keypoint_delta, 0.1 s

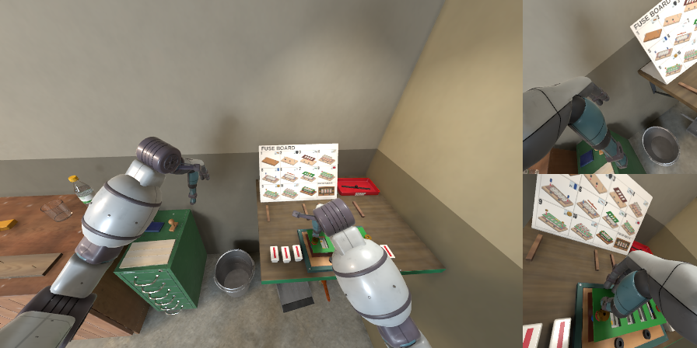R 225 603 418, 0 100 -1, 42 1 91, 20, tips 26 41 152, 34 81 155, 9 81 154. L -251 473 530, 0 100 0, -8 0 -100, 119, tips 21 13 152, 30 -130 154, 6 -130 154. Base. Camera 683, 0 61 80, 100 0 0

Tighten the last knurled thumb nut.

R505501480502500494498500506t493496501i500501500m500500500 L500499499500500500500500500 B500500500
